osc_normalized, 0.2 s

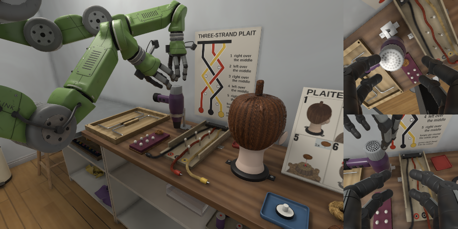R 537 -108 283, 76 0 -65, 0 -100 0, 27, tips 18 -22 147, 18 22 146, -18 22 146, -18 -22 147. L 668 -45 282, 0 0 -100, -50 -87 0, 64, tips 18 40 147, 18 -40 147, -18 -40 147, -18 40 147. Base. Camera 46 -635 419, 66 67 -35, 71 -71 -4

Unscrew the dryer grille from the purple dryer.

[-0.004, 0.005, 0.003, 0.000, 0.000, 0.000, 0.56, 0.000, 0.000, 0.000, 0.000, 0.000, 0.000, 0.000, 0.000, 0.000, 0.000, 0.000, 0.000, -0.005, 0.005, 0.003, 0.000, 0.000, 0.000, -0.02, 0.000, 0.000, 0.000, 0.000, 0.000, 0.000, 0.000, 0.000, 0.000, 0.000, 0.000, 0.000, 0.000, 0.000, 0.000]
